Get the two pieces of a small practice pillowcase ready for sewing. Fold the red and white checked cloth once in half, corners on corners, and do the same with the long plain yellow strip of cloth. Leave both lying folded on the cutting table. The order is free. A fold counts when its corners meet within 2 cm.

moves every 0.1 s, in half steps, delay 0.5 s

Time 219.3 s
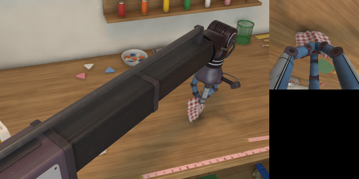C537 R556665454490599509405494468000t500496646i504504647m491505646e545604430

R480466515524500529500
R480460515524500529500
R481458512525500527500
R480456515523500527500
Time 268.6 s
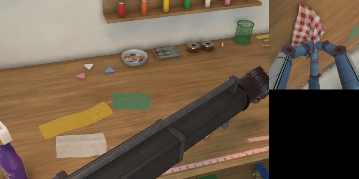C537 R564681451460583540441444558000t500494646i507505646m492505645e568630412

R505460491516500516500
R504476496509500509500
hold
hold
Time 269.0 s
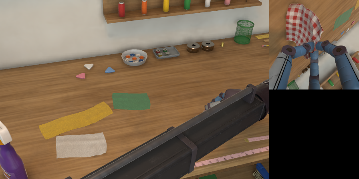C537 R565672448447567552453426547000t500493646i507505646m492505645e576631403

R500500500500500502500
hold
hold
hold
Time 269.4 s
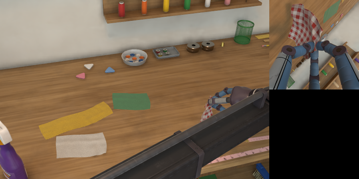C537 R566665447441556558460417539000t500493646i507505645m492505645e581630397

R496508504498500498500
R489516509495500495500
R478526519491500489500
R471530526486500486500
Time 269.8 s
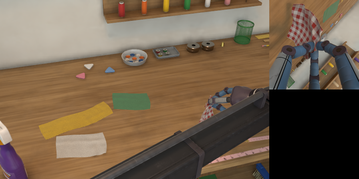C537 R566665447441556558460417539000t500493646i507505645m492505645e581630397

R463534531484500484500
R462536533484500482500
R458536535482500480500
R460536535482500480500
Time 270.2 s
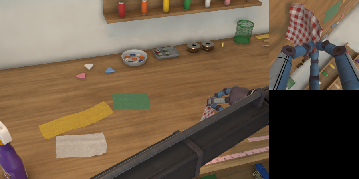C537 R565667448442558557459419541000t500493646i507505645m492505645e580631398

R462536533482500480500
R465536530482500482500
R467534530482500480500
R467532530479502478500
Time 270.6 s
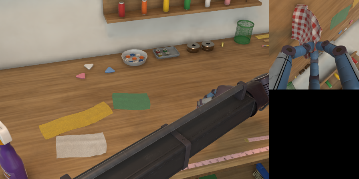C537 R558673454449569551451428549000t500493646i507505645m492505645e571631406

R471532526479502478500
R472528521479500478500
R480524516482500480500
R484518514484500484500
